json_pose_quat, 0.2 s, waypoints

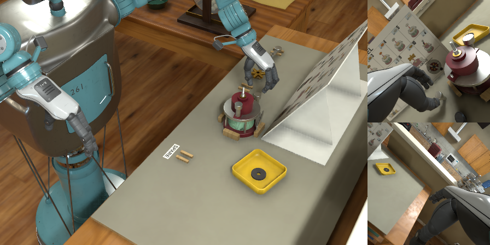R 433 -305 316, 0 0 -100, 100 0 0, 96, tips 15 -12 123, 21 106 124, 4 106 125. L 565 302 92, 0 0 -100, -100 0 0, 35, tips 15 -21 124, 23 -72 126, 6 -72 125. Base. Camera 993 -702 944, -42 60 -68, 83 55 -3
{"right": {"position": [0.433, -0.305, 0.316], "rotation": [0.000, 0.707, 0.707, 0.000], "gripper": 0.096, "thumb": [0.015, -0.012, 0.123], "index": [0.021, 0.106, 0.124], "middle": [0.004, 0.106, 0.125]}, "left": {"position": [0.565, 0.302, 0.092], "rotation": [0.000, -0.705, 0.709, -0.001], "gripper": 0.035, "thumb": [0.015, -0.021, 0.124], "index": [0.023, -0.072, 0.126], "middle": [0.006, -0.072, 0.125]}, "base": [0.000, 0.000, 0.000]}

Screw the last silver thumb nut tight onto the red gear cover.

{"left": {"position": [0.565, 0.302, 0.083], "gripper": 0.025, "thumb": [0.015, -0.027, 0.124], "index": [0.023, -0.065, 0.126], "middle": [0.006, -0.067, 0.125]}}
